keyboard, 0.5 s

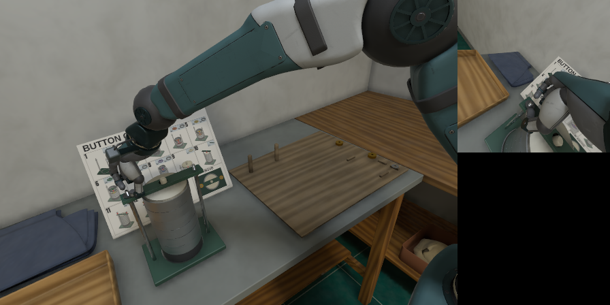R -263 344 438, -13 98 -16, -77 0 63, 16, tips 17 25 106, 17 69 108, 6 43 73. Base. Camera 586, -6 51 86, 99 11 0

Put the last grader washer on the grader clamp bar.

> d58 r40 w22 e4 z2 thumb 0 -2 0 index 0 2 0 middle 0 0 1
